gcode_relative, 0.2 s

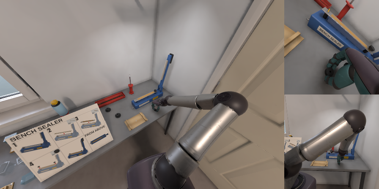R 528 -157 757, 0 0 -100, 96 29 0, 21, tips 15 26 125, 24 61 125, 7 63 125, -10 40 66, -21 39 59. Base. Camera 21 127 1461, 71 -22 -67, -29 -96 0

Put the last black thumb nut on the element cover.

G91 G1 X0.0 Y0.0 Z0.0 A0.0 B0.0 C0.0 S4.6
M100 (thumb) 0.9 6.0 -2.0
M100 (middle) 0.0 -2.9 -0.7
M100 (ring) 0.0 0.0 -2.1
